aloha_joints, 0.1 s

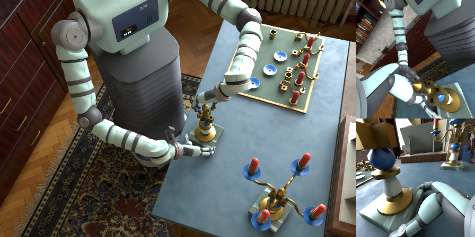R joints 39 26 -40 71 104 -50 13, 504 -15 13, -35 68 -64, 89 45 -1, 81, tips 21 -24 96, 19 98 99, 6 97 102. L joints 79 34 -57 75 143 -103 -38, 484 23 216, 0 0 -100, 57 82 0, 34, tips 13 -16 105, 20 -62 105, 6 -62 106. Torso joints 256. Base. Camera 986 -367 1258, -44 24 -87, 57 82 -6
[1.385, 0.593, -0.990, 1.308, 2.502, -1.801, -0.663, 0.42, 0.013, -0.016, 0.105, 0.020, -0.062, 0.105, 0.006, -0.062, 0.106, 0.678, 0.446, -0.690, 1.235, 1.819, -0.871, 0.221, 1.00, 0.021, -0.024, 0.096, 0.019, 0.098, 0.099, 0.006, 0.097, 0.102, 0.256, 0.000, 0.000, 0.000]

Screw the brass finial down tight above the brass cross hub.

[1.329, 0.721, -0.991, 1.549, 2.213, -1.451, -0.318, 0.42, 0.014, -0.016, 0.105, 0.020, -0.063, 0.105, 0.006, -0.062, 0.106, 0.671, 0.441, -0.685, 1.230, 1.821, -0.867, 0.200, 1.00, 0.011, -0.015, 0.099, 0.018, 0.073, 0.105, 0.007, 0.080, 0.105, 0.256, 0.000, 0.000, 0.000]
